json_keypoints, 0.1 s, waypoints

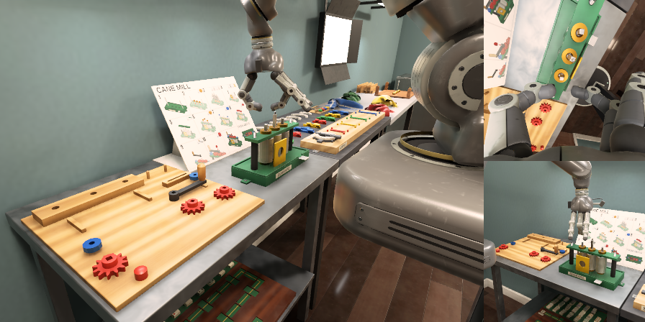R 537 -209 205, -6 -11 -99, -91 -40 10, 24, tips 0 -26 157, 30 120 161, 0 21 159, -30 122 159. Base. Camera 26 496 384, 61 -70 -37, -75 -66 0
{"arm": {"points": [544.3, -196.2, 324.2, 557.7, -200.2, 202.9, 517.2, -217.9, 207.2], "thumb": [0.0, -26.4, 156.9], "index": [30.3, 120.0, 161.2], "middle": [0.0, 21.3, 158.7], "ring": [-30.3, 122.4, 158.5]}, "base": [0.0, 0.0, 0.000]}

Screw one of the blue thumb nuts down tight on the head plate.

{"arm": {"points": [545.2, -196.8, 326.2, 556.0, -201.6, 205.2, 520.1, -217.4, 209.0], "thumb": [0.0, -24.6, 157.3], "index": [30.3, 123.4, 157.6], "middle": [0.0, 19.2, 158.4], "ring": [-30.3, 122.6, 158.5]}}
